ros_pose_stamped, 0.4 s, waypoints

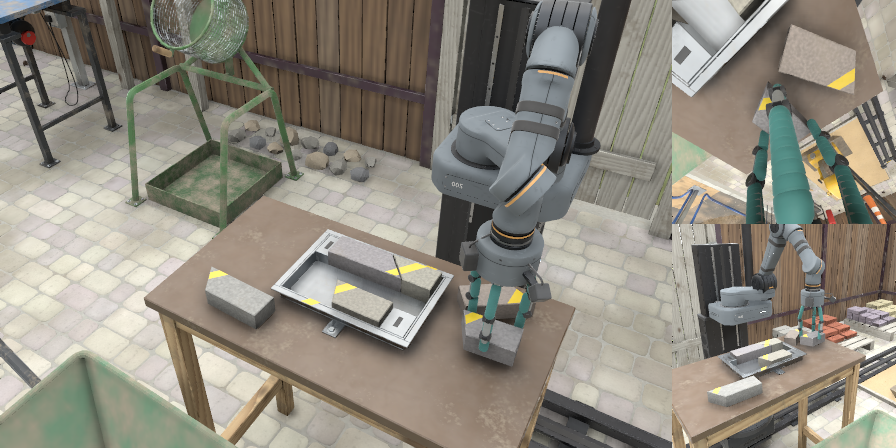R 461 164 58, 0 -1 -100, -100 -7 0, 80. Camera 1208 308 853, -67 -41 -62, -51 86 -2
pose: {position: {x: 0.4610, y: 0.1638, z: 0.0580}, orientation: {x: 0.730, y: -0.684, z: 0.003, w: 0.002}}
gripper: {position: 0.0799}

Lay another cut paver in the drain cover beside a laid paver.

pose: {position: {x: 0.4685, y: 0.1164, z: 0.1056}, orientation: {x: 0.878, y: -0.479, z: 0.004, w: 0.001}}
gripper: {position: 0.0710}
